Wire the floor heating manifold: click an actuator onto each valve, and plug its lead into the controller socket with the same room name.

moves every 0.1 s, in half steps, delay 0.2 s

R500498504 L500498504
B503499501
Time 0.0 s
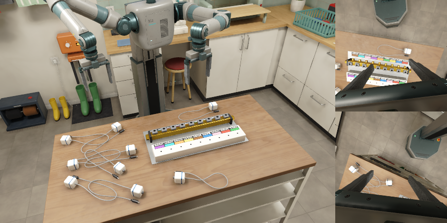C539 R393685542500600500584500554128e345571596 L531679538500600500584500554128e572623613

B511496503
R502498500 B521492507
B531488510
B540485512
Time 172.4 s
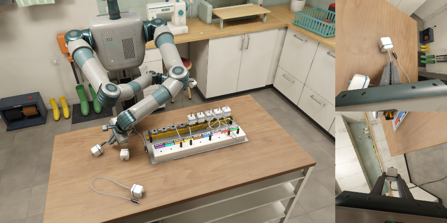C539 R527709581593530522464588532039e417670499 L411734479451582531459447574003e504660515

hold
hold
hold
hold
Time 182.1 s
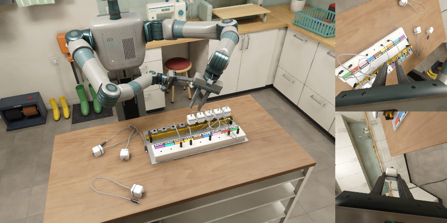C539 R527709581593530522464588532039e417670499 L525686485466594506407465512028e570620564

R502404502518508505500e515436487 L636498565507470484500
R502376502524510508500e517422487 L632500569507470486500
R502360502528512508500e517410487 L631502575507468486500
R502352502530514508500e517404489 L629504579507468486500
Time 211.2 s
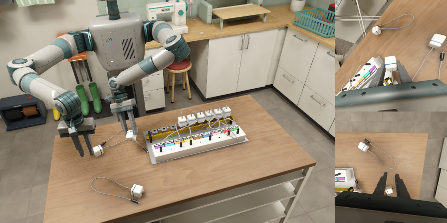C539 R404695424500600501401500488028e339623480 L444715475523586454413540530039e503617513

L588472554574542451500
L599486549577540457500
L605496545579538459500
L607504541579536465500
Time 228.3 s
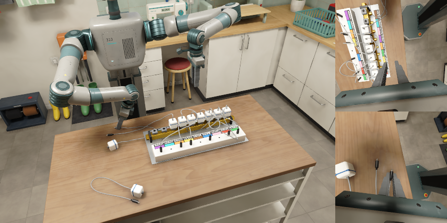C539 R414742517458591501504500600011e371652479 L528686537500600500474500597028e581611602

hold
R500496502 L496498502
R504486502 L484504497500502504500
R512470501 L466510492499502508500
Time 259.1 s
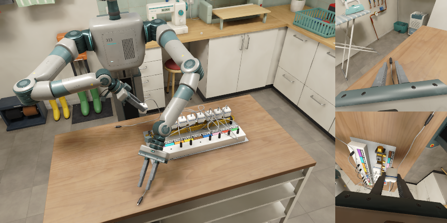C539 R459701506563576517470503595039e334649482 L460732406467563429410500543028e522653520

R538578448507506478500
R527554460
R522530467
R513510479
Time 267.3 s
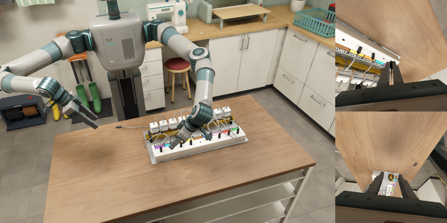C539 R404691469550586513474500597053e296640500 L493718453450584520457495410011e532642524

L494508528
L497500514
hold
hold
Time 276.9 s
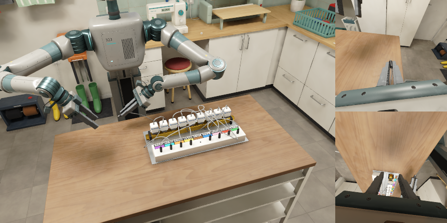C539 R405691469550586514474500597053e296640500 L425714517422560481460475588011e559668554

L593386484556460504500
L602396479556458504500
L610406472556456504500
L617418466556454504500e532438556
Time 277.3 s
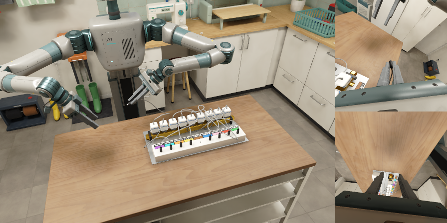C539 R405691469550586514474500597053e296640500 L441692514425564484441447561011e569649561

L623432458554454504500e526450552
L627444455554456502500e521460542
Re504500496 L632456451552456502500e514468531
L632464447552454500500
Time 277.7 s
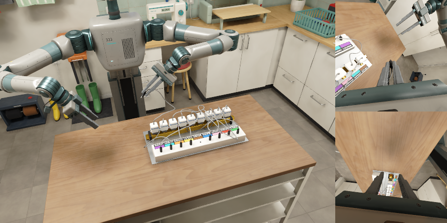C539 R405691469550586513474500597053e296640500 L462677508428568486431431521011e576637572

L632478441552452500500
L633494439552450500500
L629514435552448498500
L625532432552448498500
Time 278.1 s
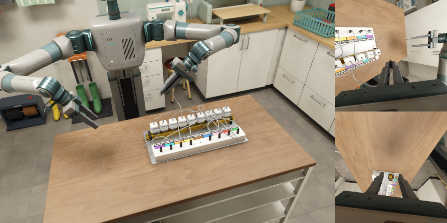C539 R405691469549586513474500597053e296640500 L486670498431571489432430477011e578631578

L617550428550448495500
L611568427548448495500
L601586431548448495500
L590600438549446493500e466516436
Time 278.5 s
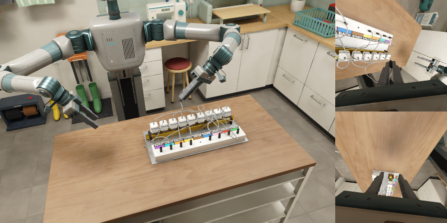C539 R405691469549586513474500597053e296640500 L509674485434574492446445436011e576630574

L571618453549444493500e466524438
L552630468547444493500
L531634482543450493500
L515626493535458492500
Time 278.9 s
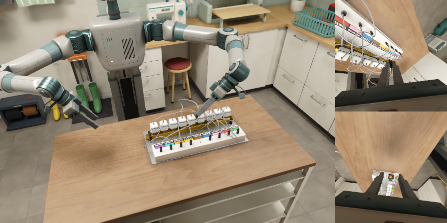C539 R405691469549586513474500597053e296639500 L526691474437578494472470409011e571633563

L506604498522472494500
L500582502512484497500
L500560504
L500544502
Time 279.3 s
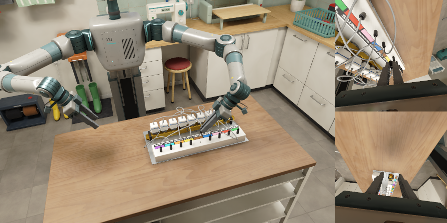C539 R405691469549586513474500597053e296639500 L530713471442581496498493400011e567640558

L500524502
hold
hold
hold
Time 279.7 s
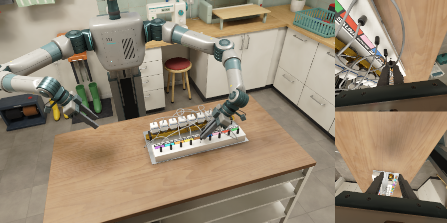C539 R405691469549586513474500597053e296639500 L531722471442581496500495400011e566645557

hold
hold
L496500500502500500500
L494502498504500500500
L494504498504500500500
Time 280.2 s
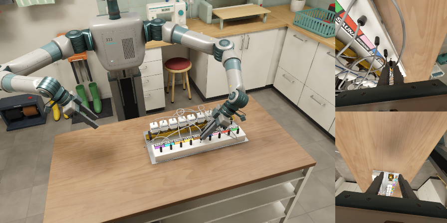C539 R405691469549586513474500597053e296639500 L531723471442581496500495400011e566645557

hold
L498504502
L498508502
L500518504
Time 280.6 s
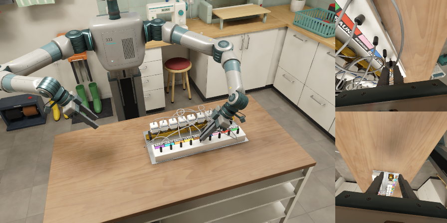C539 R405691469549586513474500597053e296639500 L530724470442581498500498400011e565646555

L500524504500500498500
L500530506502500496500
L499534508503500492500
L501530508
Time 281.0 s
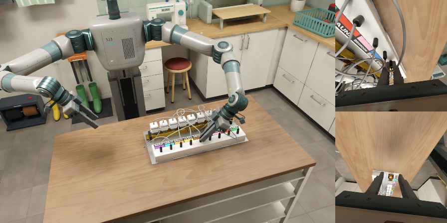C539 R405691469549586513474500597053e296639500 L530726470442581497500497400011e564647554

L501526508
L502518506502500498500
L500508504502500500500
L500502502500500500500
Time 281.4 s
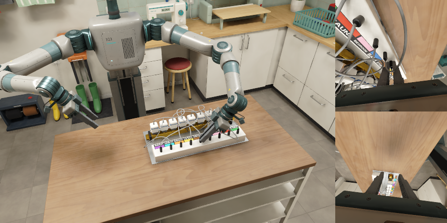C539 R404691469550586513474500597053e296639500 L530727470443582497501497400011e564647554

L500496502
L500496500498500500500
hold
hold
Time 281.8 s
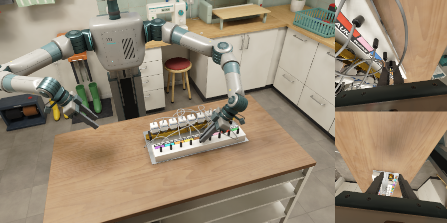C539 R405691469549586514474499597053e296640500 L530727470442581498501498400011e564648554

hold
L500496502500500500515
hold
L500496502
hold
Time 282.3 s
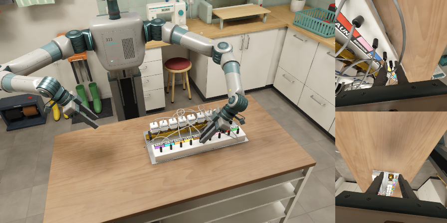C539 R405691469549586513474500597053e296639500 L530726470442581498501498400026e564648554

L500496502
L506488502
L516472503
L536446504
L552420506
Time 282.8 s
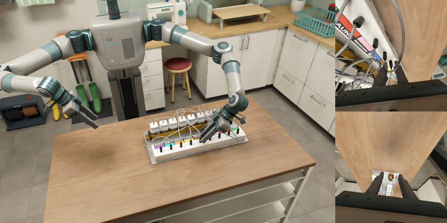C539 R405691469549586513474500597053e296639500 L531725470442581498501498400026e564647554

L556394506
L552376506
L538364505
L526358504e495432492
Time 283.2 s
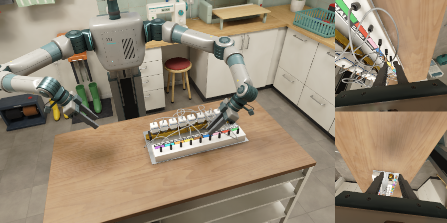C539 R405691469549586513474500597053e296639500 L539710471442581498501498400026e566641555

L516366503e491432491
L512380503
L508408503
L506440502
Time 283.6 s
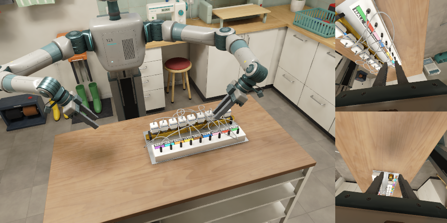C539 R405691469549586513474500597053e296640500 L545686471442581498501498400026e567629556

L504470502
hold
L498496504
L498498504
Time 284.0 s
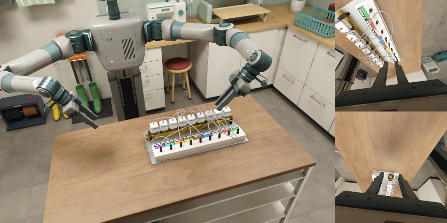C539 R405691469549586513474500597053e296640500 L546676471442581498501498400026e566623556

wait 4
L498500502
hold
hold
L498498504
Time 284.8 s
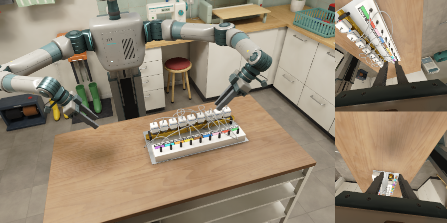C539 R405691469549586513474500597053e296640500 L546676471442581498501498400026e566623556

hold
hold
hold
hold
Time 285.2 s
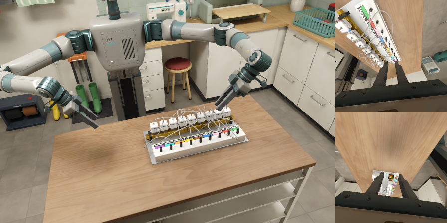C539 R405691469549586513474500597053e296640500 L546676471442581498501498400026e566623556

hold
hold
hold
hold
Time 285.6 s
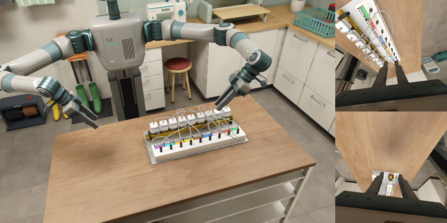C539 R405691469549586513474500597053e296640500 L546676471442581498501498400026e566623556

done
